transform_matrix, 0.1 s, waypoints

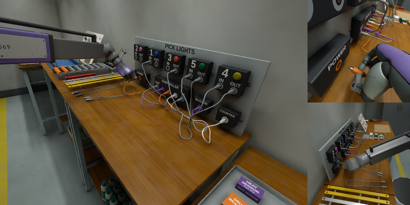R 809 263 50, 47 -2 -88, -4 -100 1, 0, tips 18 37 104, 19 57 102, 7 32 70, -8 29 64, -17 31 56. Base. Camera 257 -513 390, 61 64 -46, 74 -67 6
matrix: 0.883 -0.038 0.468 0.809 -0.031 -0.999 -0.022 0.263 0.469 0.005 -0.883 0.050; gripper: 0.000; thumb: 0.018 0.037 0.104; index: 0.019 0.057 0.102; middle: 0.007 0.032 0.070; ring: -0.008 0.029 0.064; little: -0.017 0.031 0.056
base: 0.000 0.000 0.000

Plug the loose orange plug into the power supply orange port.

matrix: 0.883 -0.031 0.469 0.814 -0.026 -0.999 -0.018 0.263 0.470 0.004 -0.883 0.050; thumb: 0.020 0.049 0.096; index: 0.021 0.047 0.096; middle: 0.007 0.032 0.069; ring: -0.009 0.028 0.061; little: -0.017 0.031 0.055
